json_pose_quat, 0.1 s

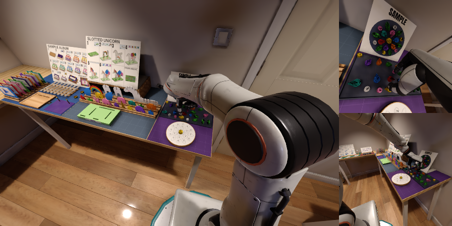R 607 231 47, 0 0 -100, 90 -43 0, 26, tips 21 33 177, 21 99 179, 9 61 106, -14 57 94, -31 56 84. Camera 20 177 611, 68 17 -71, 25 -97 0
{"arm": {"position": [0.607, 0.231, 0.047], "rotation": [0.001, 0.846, 0.533, 0.001], "gripper": 0.026, "thumb": [0.021, 0.033, 0.177], "index": [0.021, 0.099, 0.179], "middle": [0.009, 0.061, 0.106], "ring": [-0.014, 0.057, 0.094], "little": [-0.031, 0.056, 0.084]}}

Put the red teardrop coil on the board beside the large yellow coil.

{"arm": {"position": [0.609, 0.235, 0.046], "index": [0.021, 0.099, 0.178], "ring": [-0.014, 0.058, 0.093], "little": [-0.030, 0.056, 0.084]}}
